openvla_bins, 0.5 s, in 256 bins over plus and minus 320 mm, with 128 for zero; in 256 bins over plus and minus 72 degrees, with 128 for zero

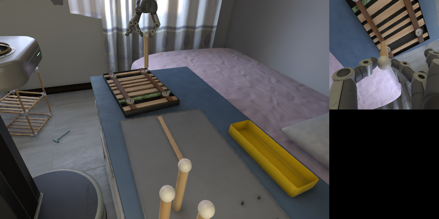R -100 -420 1089, -6 81 58, -99 -11 5, 27, tips 0 -26 176, 30 98 175, 0 24 178, -30 98 175. Base. Camera 1366, 7 -82 -57

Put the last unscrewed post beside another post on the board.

140 161 88 125 165 155 20 128 128 128 128 128 128 128 128 128 128 128 128 128 128 128
